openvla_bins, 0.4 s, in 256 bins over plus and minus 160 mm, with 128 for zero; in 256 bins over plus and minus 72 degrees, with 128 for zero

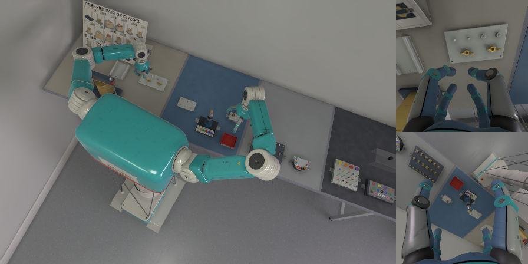R 199 -63 1284, -10 38 92, -88 -47 10, 126, tips 0 -73 123, 72 0 123, 0 72 123, -72 0 123. L -334 -357 1693, -10 40 91, 94 -26 22, 34, tips 0 24 124, 24 0 123, 0 -24 123, -23 0 123. Base. Camera 2419, 10 -38 -92

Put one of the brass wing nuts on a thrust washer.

128 128 128 128 128 128 255 128 128 128 128 128 128 128 128 128 128 128 128 145 130 165 128 129 129 69 128 128 128 128 128 128 128 128 128 128 128 128 128 128 128
